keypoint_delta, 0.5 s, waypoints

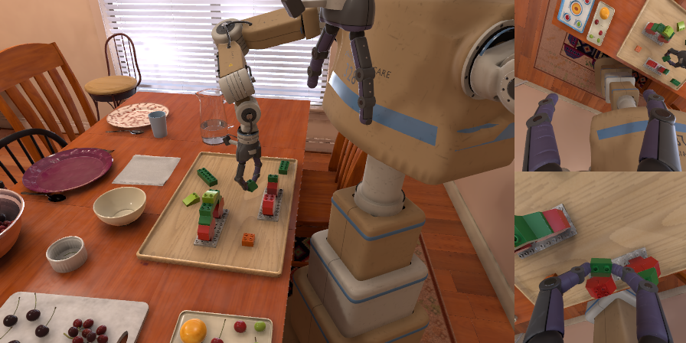R -31 595 848, 0 100 0, 58 0 81, 25, tips 0 -20 145, 0 21 146. L 114 182 481, 0 100 0, -34 0 94, 126, tips 0 75 146, 0 -74 147. Base. Camera 695, -1 55 84, 100 1 0

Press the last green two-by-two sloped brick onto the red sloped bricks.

R545484472497501534505501467t500526487i500461479 L500500499 B500500500
